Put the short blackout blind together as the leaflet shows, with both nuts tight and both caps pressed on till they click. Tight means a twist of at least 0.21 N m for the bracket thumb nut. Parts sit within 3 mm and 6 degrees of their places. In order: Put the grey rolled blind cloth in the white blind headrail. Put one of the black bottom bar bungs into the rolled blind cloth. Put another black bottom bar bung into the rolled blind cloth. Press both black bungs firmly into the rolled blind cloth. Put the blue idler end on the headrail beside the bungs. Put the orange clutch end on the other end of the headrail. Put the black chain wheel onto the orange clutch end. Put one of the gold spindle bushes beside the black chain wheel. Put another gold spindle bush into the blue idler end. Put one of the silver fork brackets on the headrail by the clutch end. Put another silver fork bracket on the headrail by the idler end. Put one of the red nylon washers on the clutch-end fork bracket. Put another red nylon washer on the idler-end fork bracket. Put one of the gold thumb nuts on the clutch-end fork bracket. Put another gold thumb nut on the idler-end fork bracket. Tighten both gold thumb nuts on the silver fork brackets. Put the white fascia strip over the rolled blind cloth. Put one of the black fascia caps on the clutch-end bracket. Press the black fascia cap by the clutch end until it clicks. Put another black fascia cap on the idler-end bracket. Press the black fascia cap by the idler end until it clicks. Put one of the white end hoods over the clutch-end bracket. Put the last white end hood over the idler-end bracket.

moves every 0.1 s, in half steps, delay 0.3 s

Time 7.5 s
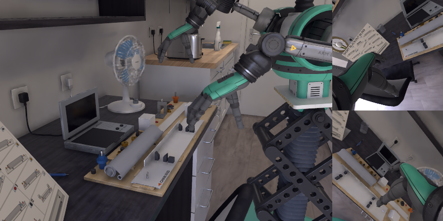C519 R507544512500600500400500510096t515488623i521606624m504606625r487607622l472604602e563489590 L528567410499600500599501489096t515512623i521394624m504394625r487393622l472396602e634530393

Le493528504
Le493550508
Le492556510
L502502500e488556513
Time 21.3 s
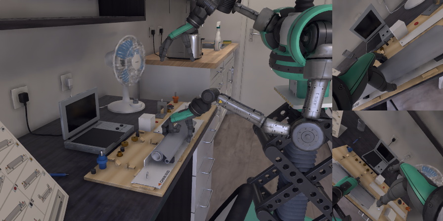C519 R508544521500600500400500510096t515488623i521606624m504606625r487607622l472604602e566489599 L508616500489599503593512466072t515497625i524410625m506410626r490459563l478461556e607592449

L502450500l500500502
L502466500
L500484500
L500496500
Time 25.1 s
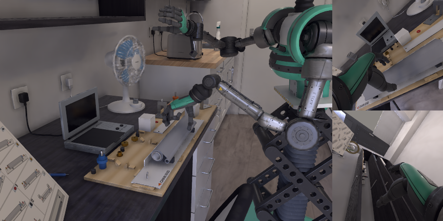C519 R490513526402499478520457412096t515488623i521606624m504606625r487607622l472604602e579545623 L508603500489599503593512466072t515497625i524410625m506410626r490459566l478461559e602591449

R521628600445538395500
R532628606448544401500
R543620597454546408500
R554604583460546416500
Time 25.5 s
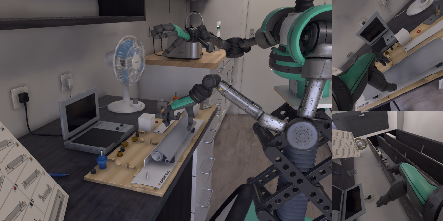C519 R492537541421558481465431437096t515488623i521606624m504606625r487607622l472604602e588547630 L508603500489599503593512466072t515497625i524410625m506410626r490459566l478461559e602591449

R560588569466544427500
R559572557475540438500
R555558548481534447500
R551546538485530456500
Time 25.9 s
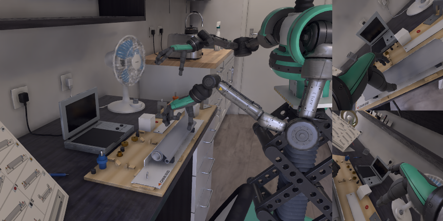C519 R503562560463590475413458476096t515488623i521606624m504606625r487607622l472604602e600546637 L508603500489599503593512466072t515497625i524410625m506410626r490459566l478461559e602591449

R543534530489524466500
R533524520492518473500e515498505
R521516512496510482500
R509506506498506492500
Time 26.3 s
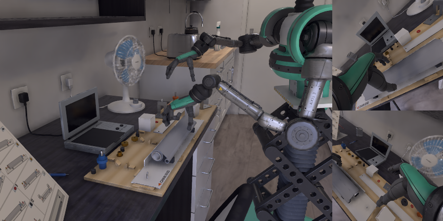C519 R515574569490594468401490503096t515488623i521606624m504606625r487607622l472604602e608543640 L508603500489599503593512466072t515497625i524410625m506410626r490459566l478461559e602591449

hold
R500498500500500500500
hold
hold
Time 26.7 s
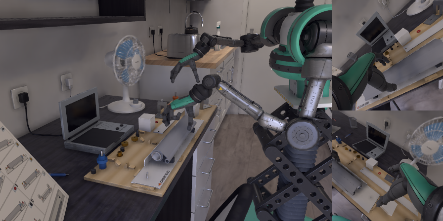C519 R519577571497594465401501511096t515488623i521606624m504606625r487607622l472604602e610542641 L508603500489599503593512466072t515497625i524410625m506410626r490459566l478461559e602591449

Rm500499500
Ri498500500m500485500r500492501l500499501
Ri496500500m500453485r500462496l502480507
Ri495500500m501445465r502437471l505448498
Rm502458453r502447450l507438471
Ri498500500m502482464r502474452l505459452
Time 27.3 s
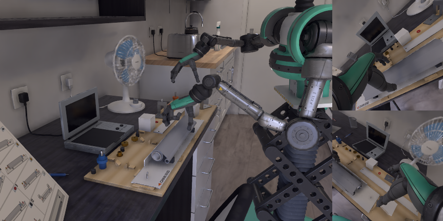C519 R519577571498594465401501510096t515488623i520606624m504596625r487601622l472603603e610542641 L508603500489599503593512466072t515497625i524410625m506410626r490459566l478461559e602591449

Rm501495483r501495473l502487464
Rm501499495l500500483
Rr500500497
Rm500500499l500501497 Li499500500m500501500
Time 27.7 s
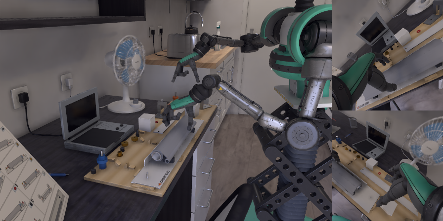C519 R519577571498594465401501510071t515488623i516605624m506544577r489540572l479538570e610542641 L508603500489599503593512466072t515497625i524410625m506410626r490459566l478461559e602591449

Rl501500498 Lt500503500i498496500m499513497
Lt500509500i495490500m498534481
Lt500513499i493487499m499540463
Lt500512498i493490498m501531459
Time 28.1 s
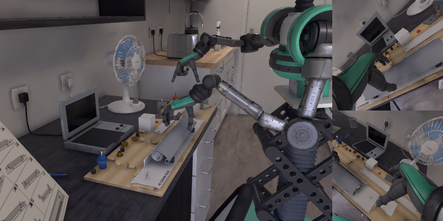C519 R519577571498594465401501510072t515488623i515606624m506544575r490540567l478539561e610542641 L508603500489599503593512466072t515497625i524410625m506411626r490459566l478461559e602591449

Lm501513472
hold
Li500498499m501501494
Lm500500495
